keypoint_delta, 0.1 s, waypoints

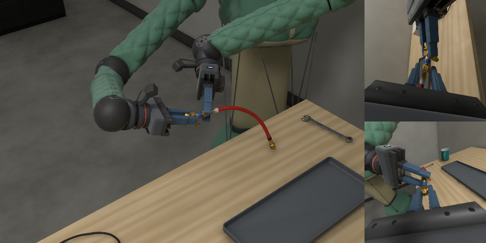R -13 675 915, 90 32 30, 32 -1 -95, 15. L 30 675 929, -5 40 -91, -11 91 41, 27. Camera 1663, -3 60 80, 100 5 0

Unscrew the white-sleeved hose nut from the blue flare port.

R500499501505500485495501513 L496534510511436467502427495
